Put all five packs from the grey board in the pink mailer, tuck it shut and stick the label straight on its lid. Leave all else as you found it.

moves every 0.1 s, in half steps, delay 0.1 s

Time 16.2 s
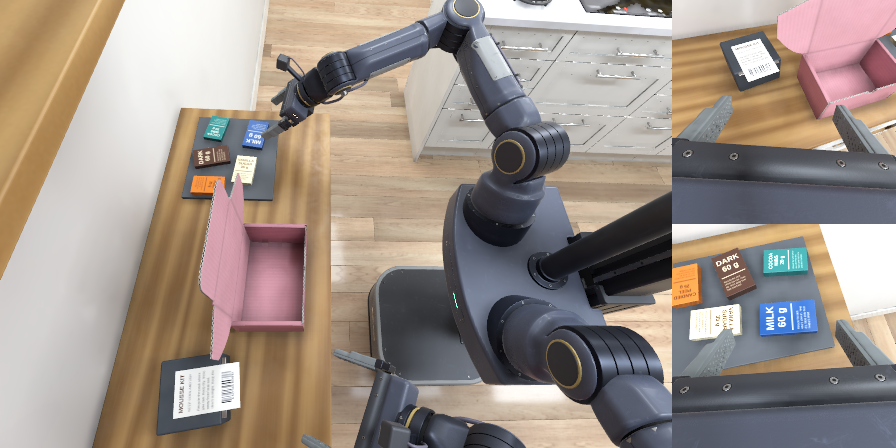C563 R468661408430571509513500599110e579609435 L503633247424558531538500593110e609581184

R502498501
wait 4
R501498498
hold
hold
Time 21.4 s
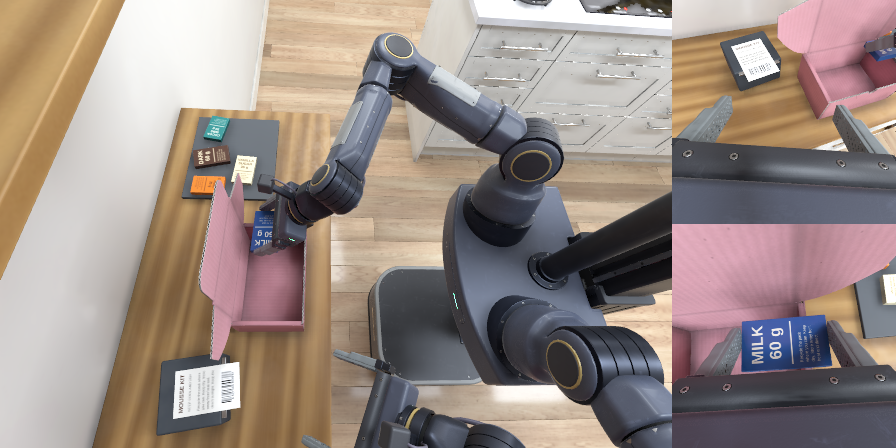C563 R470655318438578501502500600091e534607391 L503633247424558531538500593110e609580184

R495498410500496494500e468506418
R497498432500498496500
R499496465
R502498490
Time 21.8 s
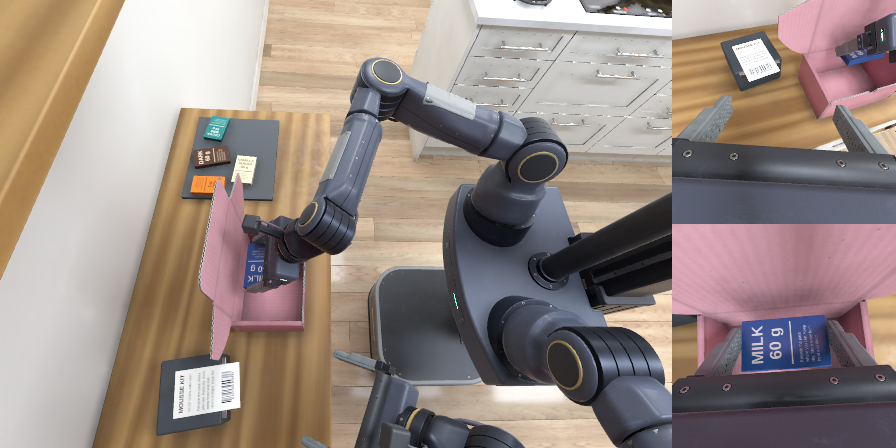C563 R469655303441581500500500600091e529608377 L503633247424558531538500593110e609580184

R501498503
hold
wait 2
R503498503
R502498505
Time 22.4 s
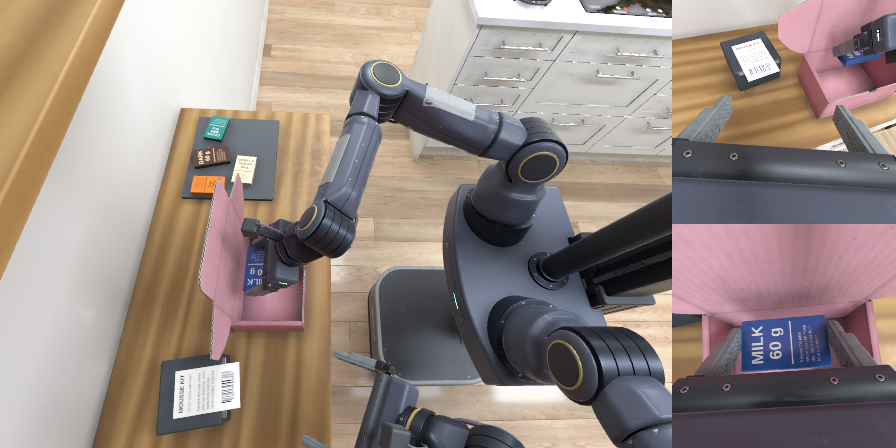C563 R469655303441581500500500600091e529608377 L503633247424558531538500593110e609580184

hold
hold
hold
R499524502499500497500
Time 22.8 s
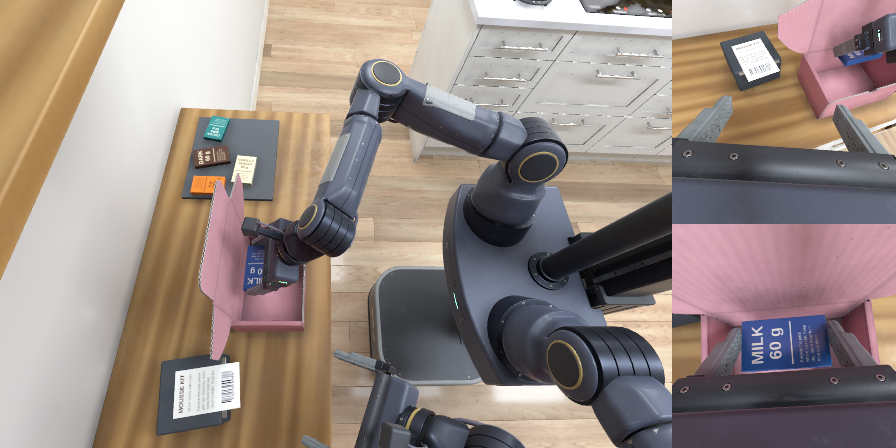C563 R469655304441581500500500600091e529608378 L503633247424558531538500593110e609580184

R499548502500500494500
R497562501501500492500
R499560502501500492500
R499560502499500493500
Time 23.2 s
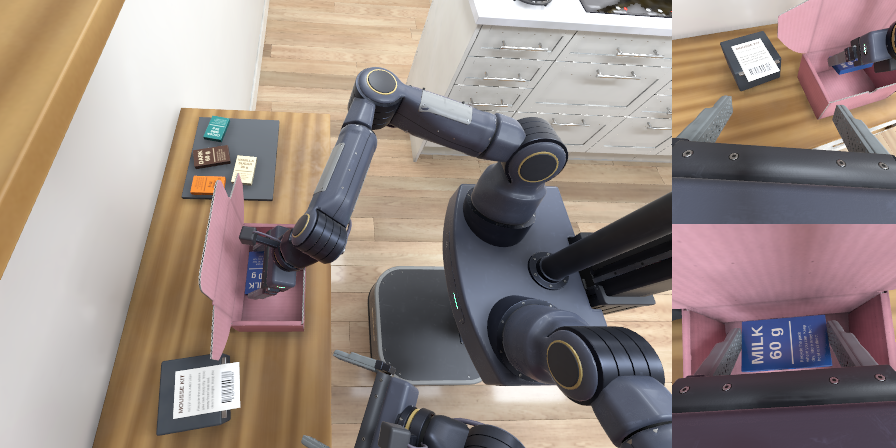C563 R468666303445584500500500600091e528613376 L503633247424558531538500593110e609580184

R499556502499500493500
R499552502e495536491
R499540502500500496500
R501532503
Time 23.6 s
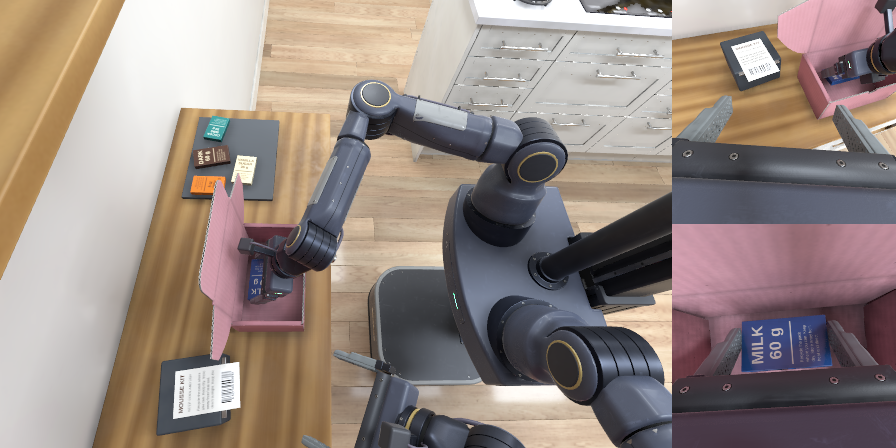C563 R467678304449586500500500600091e527620376 L503633247424558531538500593110e609581184

R502522501500500500519
hold
hold
hold
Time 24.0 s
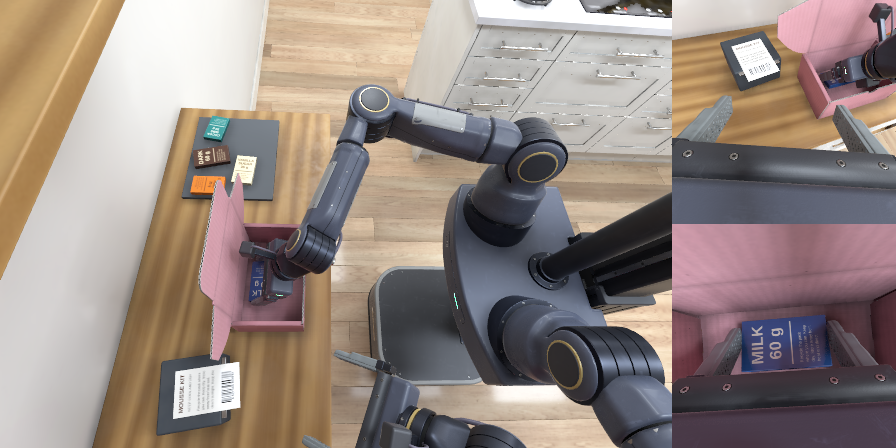C563 R467679304448585500501500600091e527621376 L503633247424558531538500593110e609581184

R504508501
hold
R502500501
hold
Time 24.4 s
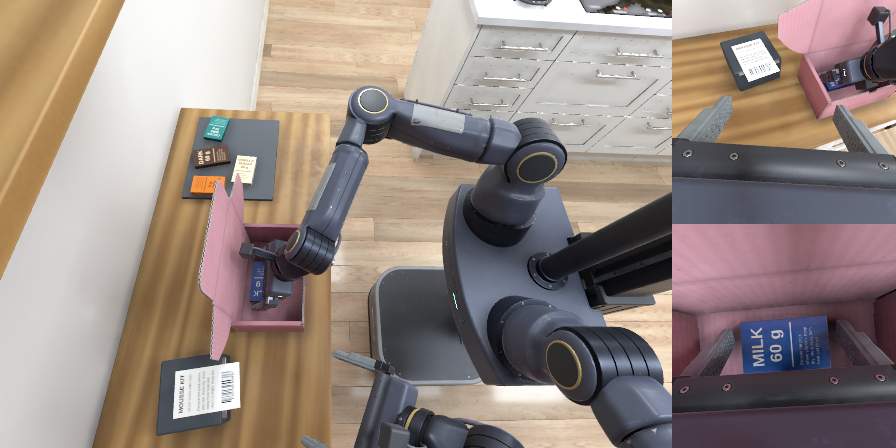C563 R467681304449586500500500600110e527621376 L503633247424558531538500593110e609581184

hold
hold
R504472501
R508446501
R512416503
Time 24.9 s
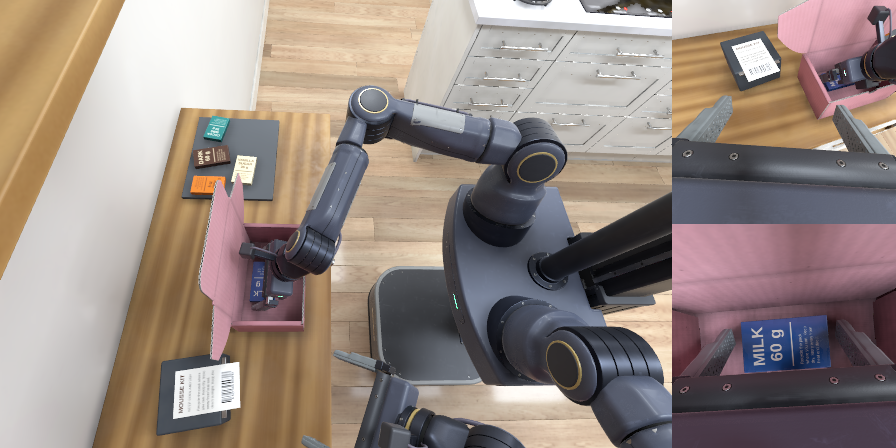C563 R468677304449586500501500600110e527618376 L503633247424558531538500593110e609581184

R514404508500500500497e507452509
R514410525499498504500e512458529
R514432546500496506500e520472553
R512456578498492510500
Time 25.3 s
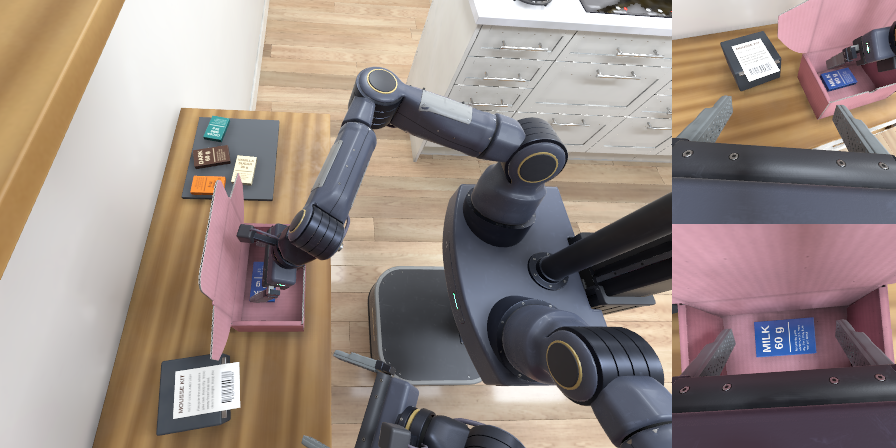C563 R470660307447585499499500600110e530609382 L503633247424558531538500593110e609580184

R511476597499490513500
R512488610499490514486
R512490610499490514479e566500610
R509490611499490514500e573506604
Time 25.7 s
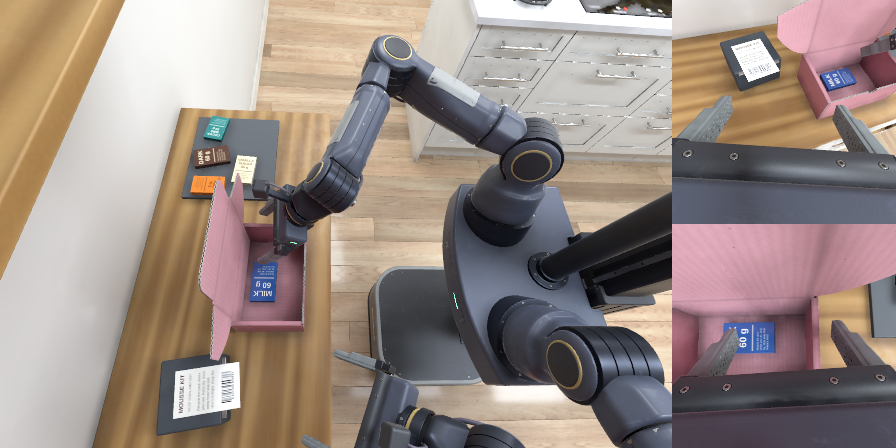C563 R472655326440580495493501600087e541607404 L503633247424558531538500593110e609581184

R506490610499490514493e578508596
R497494604499490514500e577510582
R486498600497492514500e570518567
R470504596497494512500
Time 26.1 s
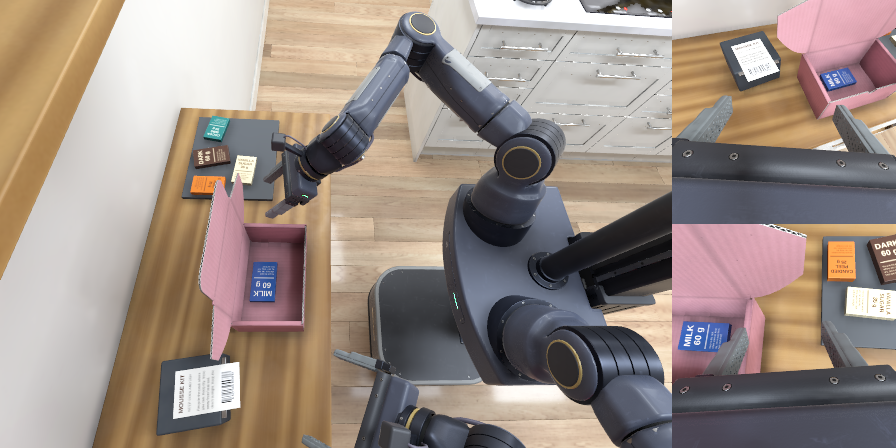C563 R472653348433573489485501599079e557610422 L503633247424558531538500593110e609580184

R458508589498494510500
R443512583499494508500
R433516581499494508500e509532510
R428518577499496508500e500536504
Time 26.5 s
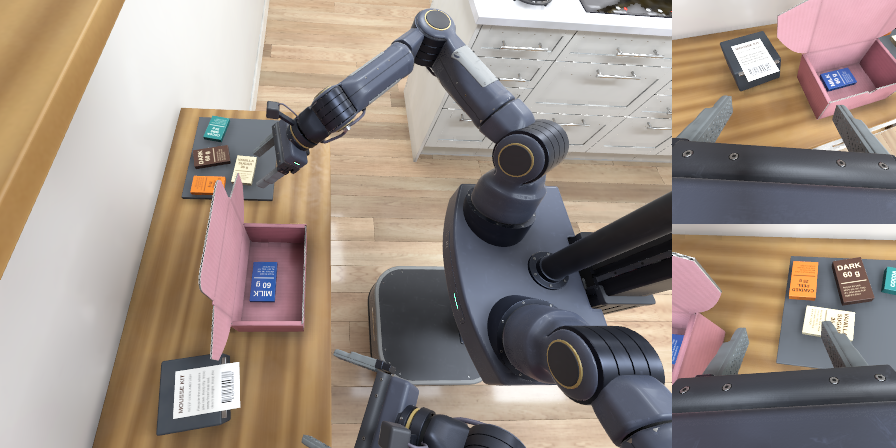C563 R462656367429568485481501598079e563615427 L503633247424558531538500593110e609580184

R426518578500496506500e489536496
R424518577500496506500e484540491
R425518574500496506500
R439514562500498506500
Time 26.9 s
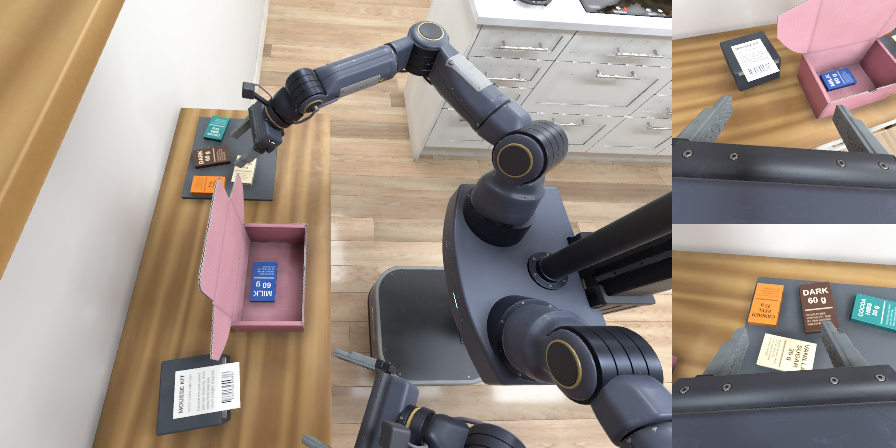C563 R446660383426565482477501597079e560622426 L503633247424558531538500593110e609580184

R454510544500498506500
R478504523
hold
hold
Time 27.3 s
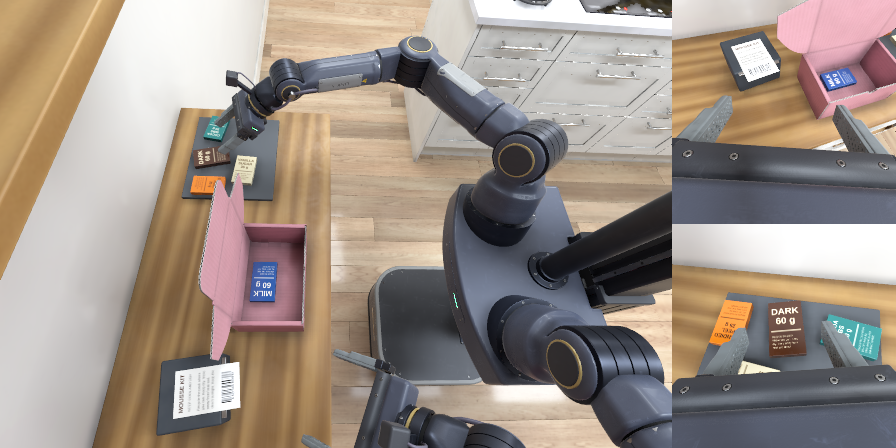C563 R438662391425563481476500597079e558626424 L503633247424558531538500593110e609580184

R501498498
hold
R498500499
R488510497
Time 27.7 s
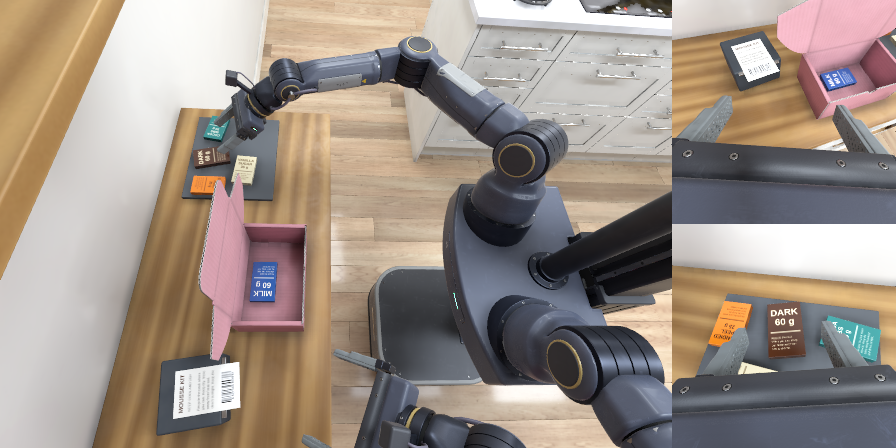C563 R437662391424563481476500597079e557626424 L503633247424558531538500593110e609580184

R473522491
R456538487
R445544487
R449546486
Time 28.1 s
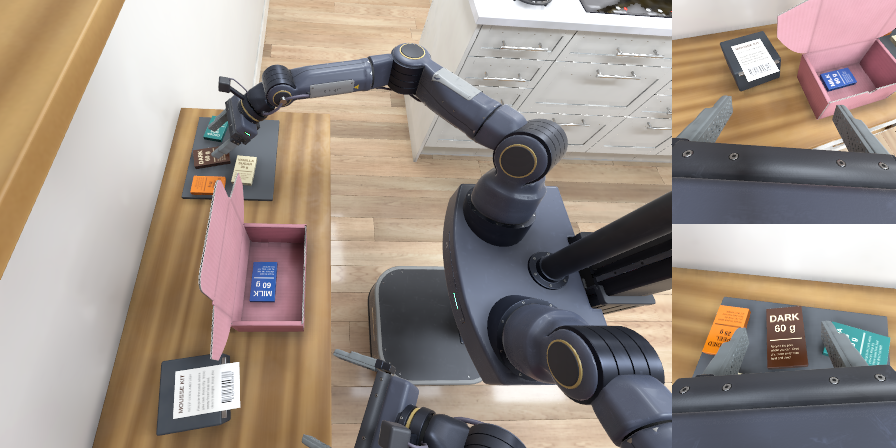C563 R430668389425563481476500597079e550631416 L503633247424558531538500593110e609580184

R461538489
R474536494
R486530497
R496518499
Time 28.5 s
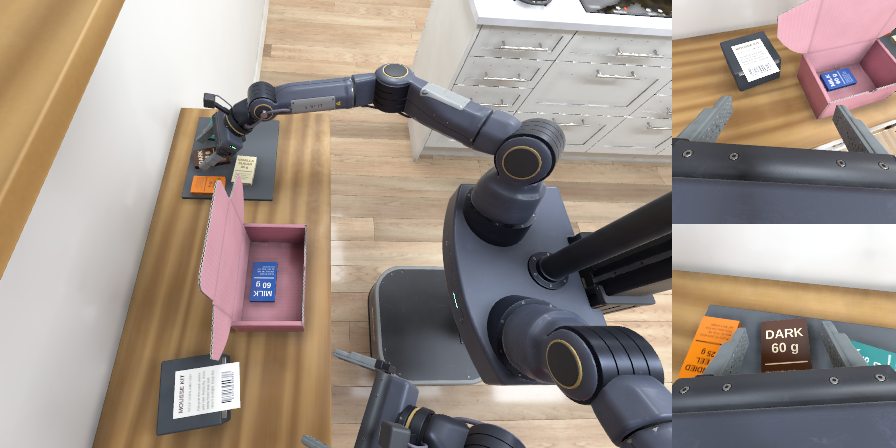C563 R422677388425563481476500597079e544636410 L503633247424558531538500593110e609580184

hold
hold
R502498501500500500467
hold
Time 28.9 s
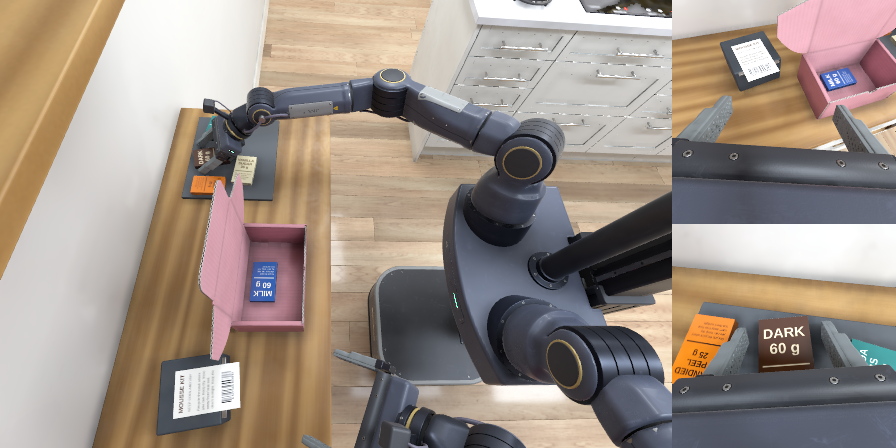C563 R422678387424563481476500597079e544637409 L503633247424558531538500593110e609580184

hold
hold
hold
hold
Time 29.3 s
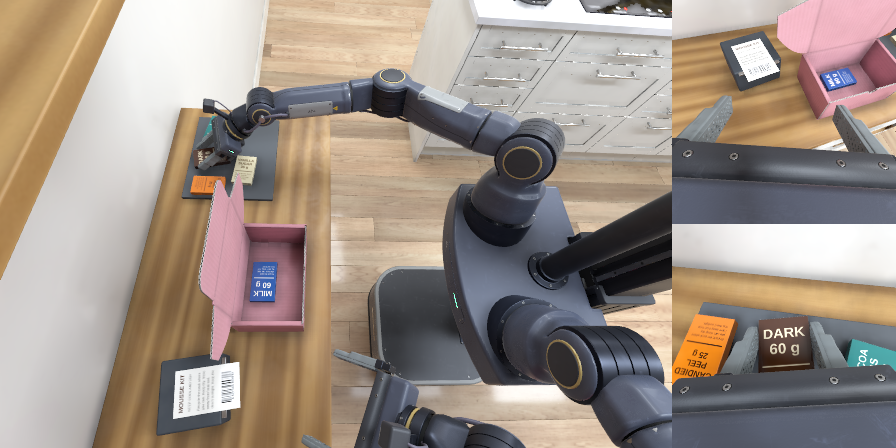C563 R422678387424563481476500597054e544637409 L503633247424558531538500593110e609580184

hold
hold
R509468499
R521442496
R544434481500502500500e529460540
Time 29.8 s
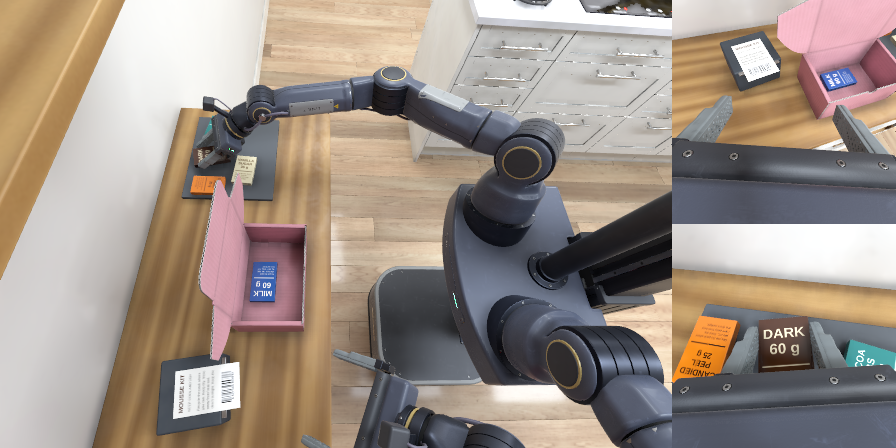C563 R424673387424563481476500597054e545633412 L503633247424558531538500593110e609580184

R569450463500506500500
R585462448500508500500
R592470442500508500500e542458540
R597470440500508500500e537466532
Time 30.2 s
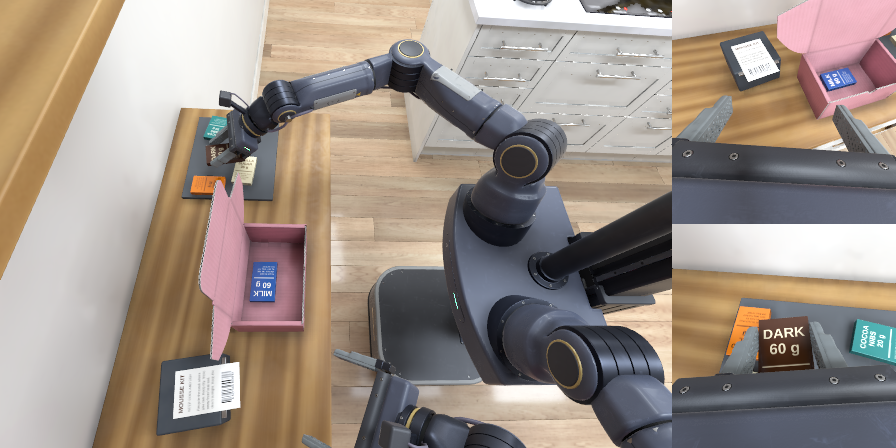C563 R440664378423562486481500598054e555623422 L503633247424558531538500593110e609580184

R597470442500508500500e535470527
R596468437498508499500e527474519
R590470437499508497500e515482510
R579474432501508498500
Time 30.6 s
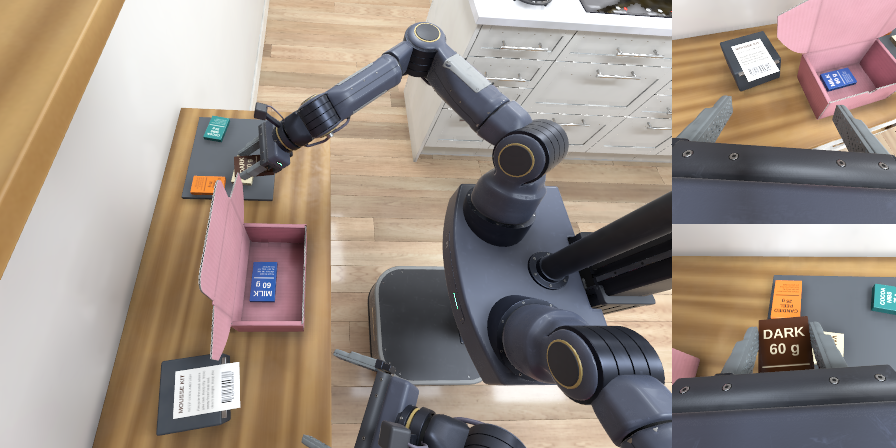C563 R459658365423563490487500599054e560618426 L503633247424558531538500593110e609580184

R567478423501508498500
R547482415500508496500
R531486405500508494500e437492447
R513492397501506492500
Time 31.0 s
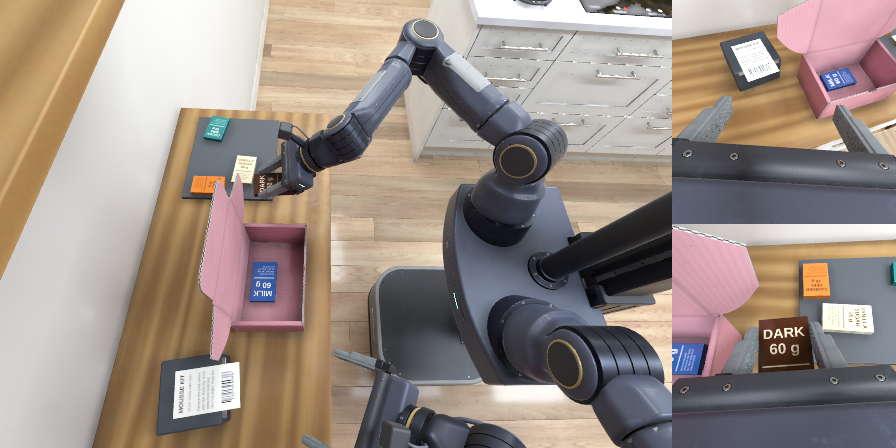C563 R470655348424565495493500600054e553615420 L503633247424558531538500593110e609580184

R503494389499506491500
R497496385499506491500
R493498387501504492500e429500396
R491498387501504492500e437506393
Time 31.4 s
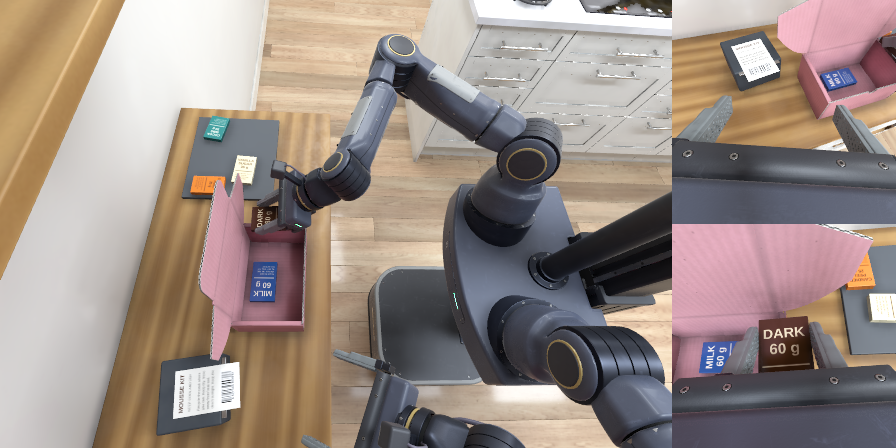C563 R469654325428569498497500600054e537614400 L503633247424558531538500593110e609580184

R492498389499504491500
R494496407500504494500
R495498431500504496500
R499498465499502497500
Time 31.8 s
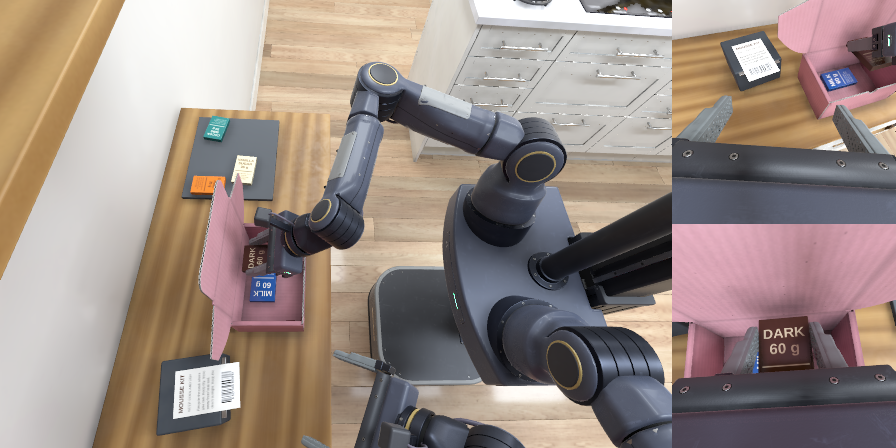C563 R467654305432573500500500600054e529613380 L503633247424558531538500593110e609580184

R502498490
hold
hold
R499526502500500496500
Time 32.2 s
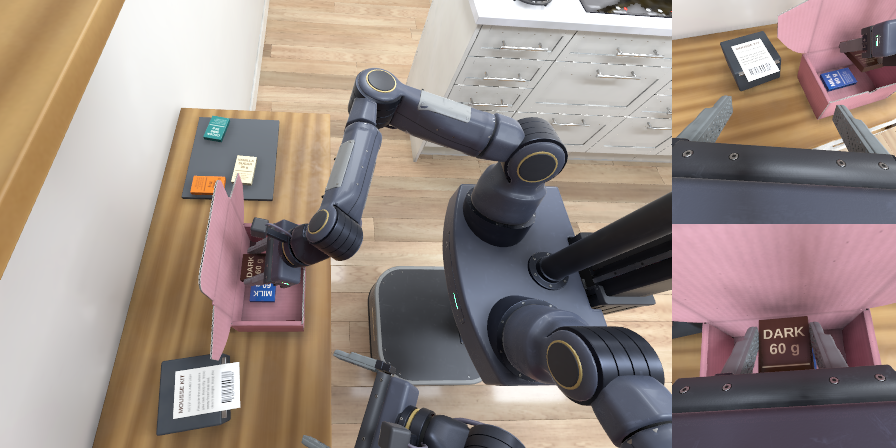C563 R467654304432573500500500600054e528613379 L503633247424558531538500593110e609580184

R497556501499500491500
R495572502500500489500
R497568503499500491500e496542494
R499560502501500492500e497542497
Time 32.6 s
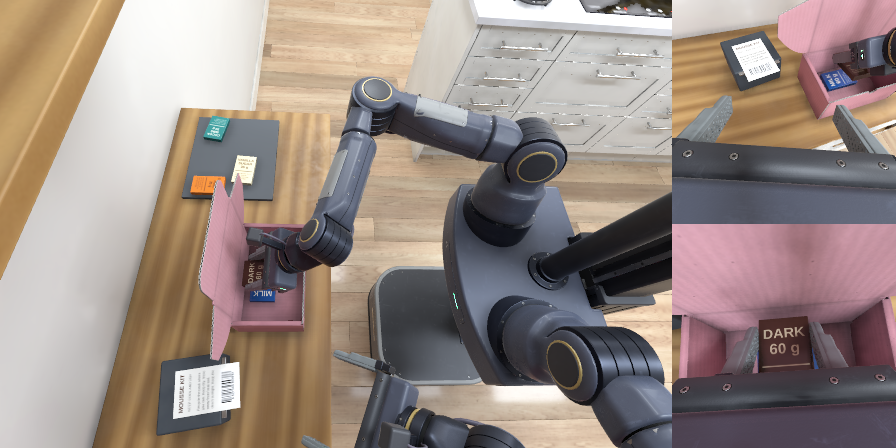C563 R466667304437578500500500600054e527620378 L503633247424558531538500593110e609580184

R499552502500500494500e498530495
R500540500e499522493
R502528501498500499519
R504516501
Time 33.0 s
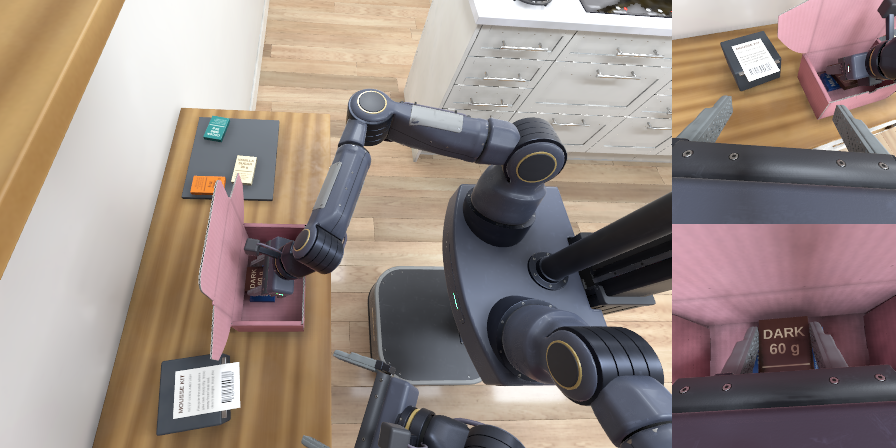C563 R465676303440580500500500600054e527625377 L503633247424558531538500593110e609580184

hold
hold
hold
hold
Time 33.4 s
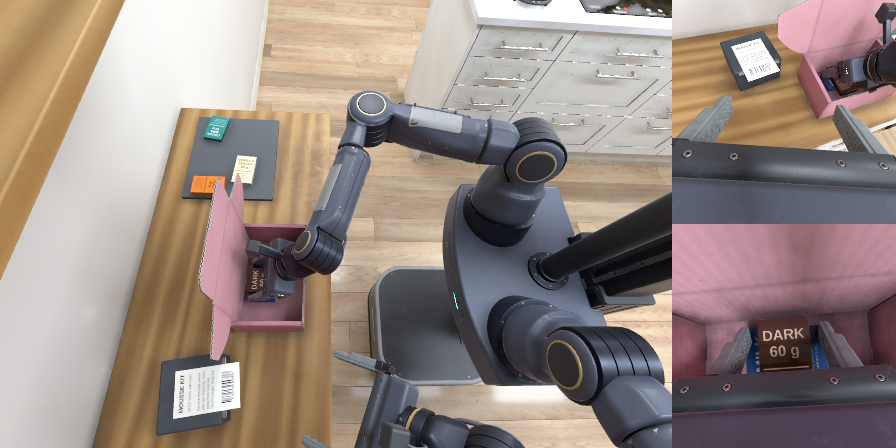C563 R466677304439580500500500600073e527626377 L503633247424558531538500593110e609580184

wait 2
R504474501
R507450503
R513424505
R516414509500500500505
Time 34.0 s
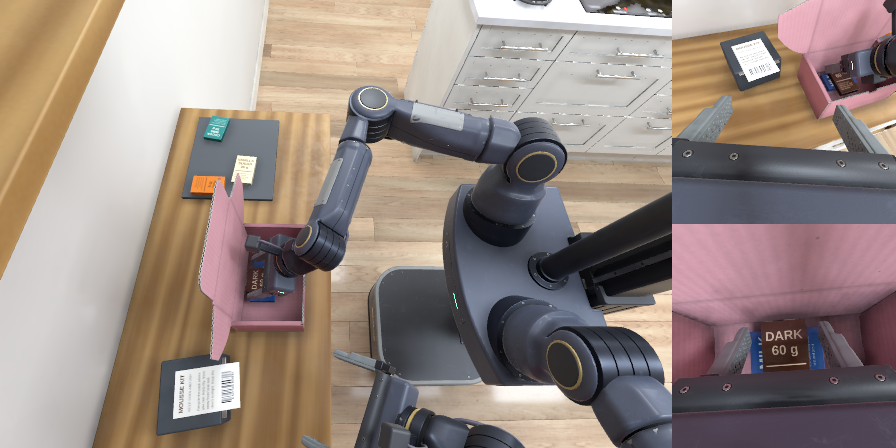C563 R467668304439580500501500600073e528621378 L503633247424558531538500593110e609580184

R515422527501500503500
R516440552500500504512e516474545
R514466579501502507500e526490571
R513480598501504509514
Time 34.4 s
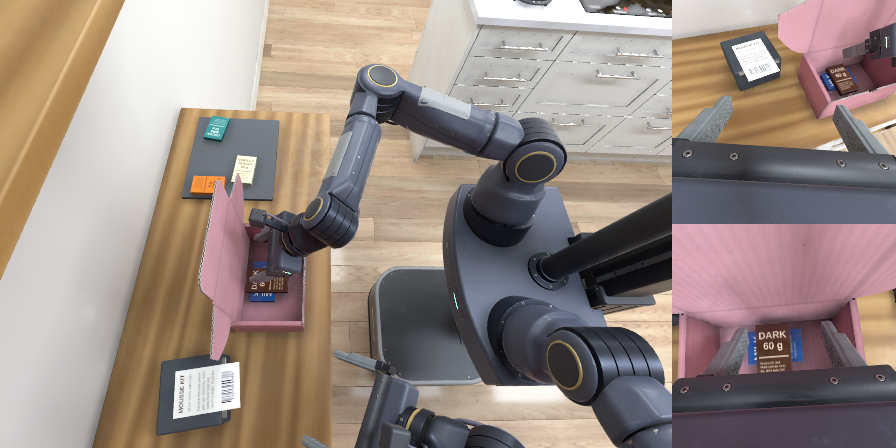C563 R470656314437578501501500600085e531614388 L503633247424558531538500593110e609580184

R512488604500504511500
R514490605500504511508
R514492605501502509500e558498588
R512492604501502509507e562504583
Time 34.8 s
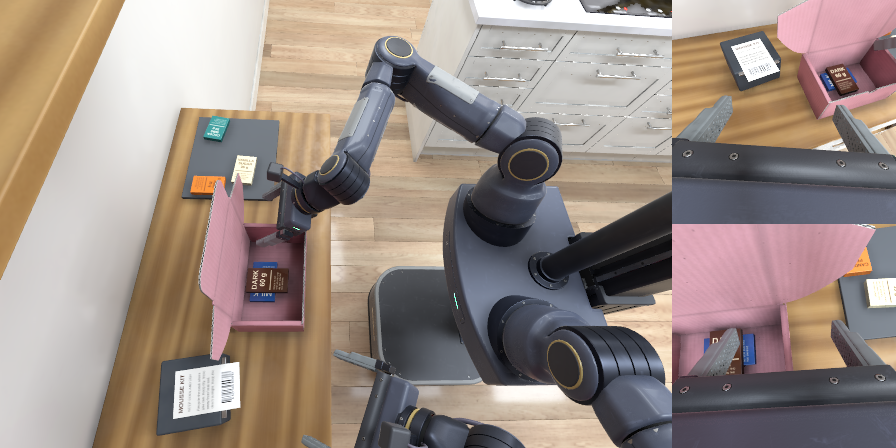C563 R472654335432573502503500600100e541612406 L503633247424558531538500593110e609580184

R510494605500504511500e566506578
R505498601500504511500e567504570
R496508597501504509500e564516562
R487518598501502509500
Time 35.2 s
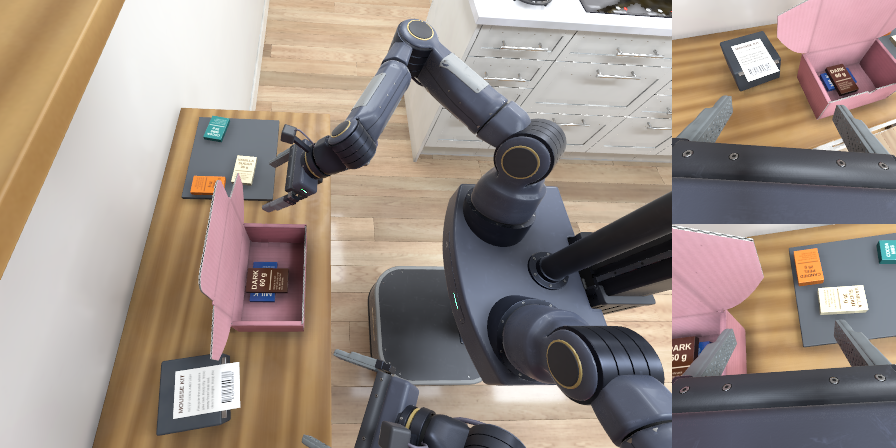C563 R473654356427568504505500600107e555614421 L503633247424558531538500593110e609580184

R477530594501502509500
R473534590501504509500
R474532576501504509500
R480524555
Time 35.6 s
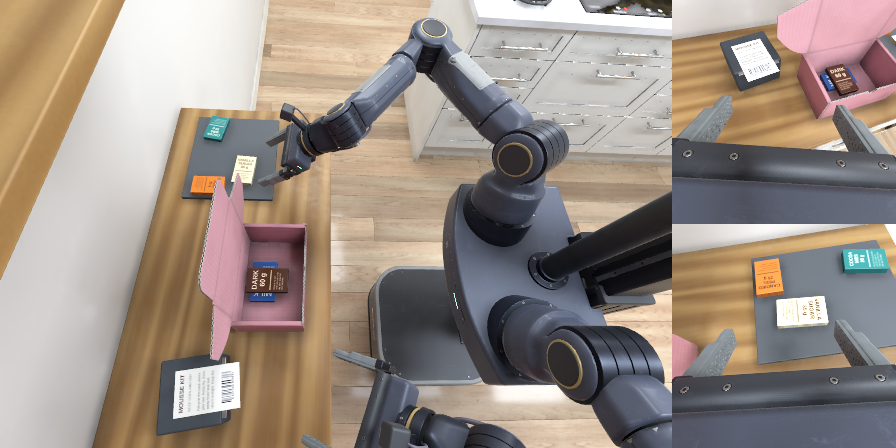C563 R467660374423563506507500600107e565619429 L503633247424558531538500593110e609580184

R490512530
R498502510499500502500
hold
hold
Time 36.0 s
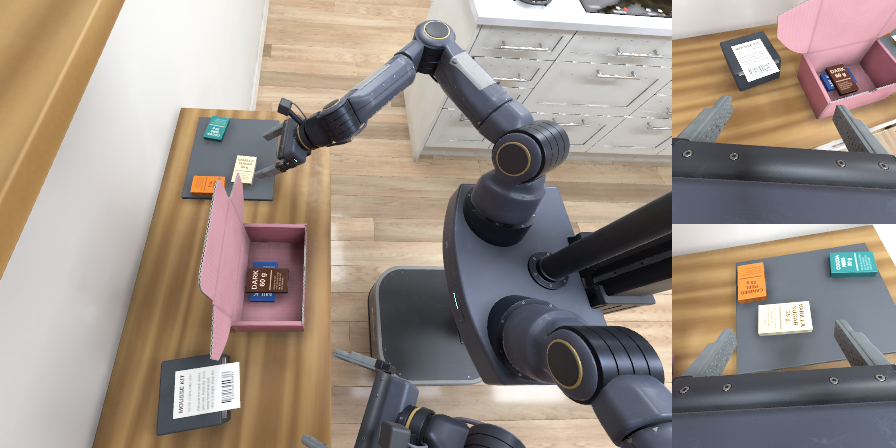C563 R466662378422562506508500600107e567620430 L503633247424558531538500593110e609580184

hold
hold
R501498496
hold
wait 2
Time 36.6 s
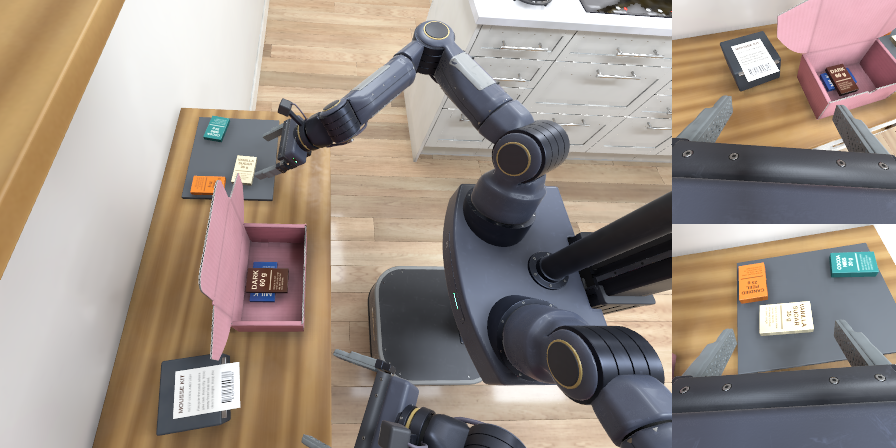C563 R465662378422562506508500600107e566621430 L503633247424558531538500593110e609580184

R487510501e488518493
R469522503
R451536504
R442544505
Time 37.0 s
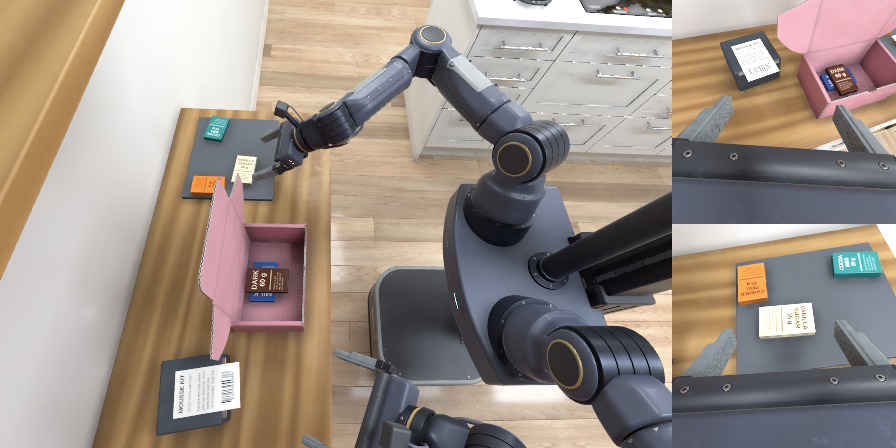C563 R461665378422562506508500600107e563625428 L503633247424558531538500593110e609580184

R447546505
R460542503
R473536502
R484530502
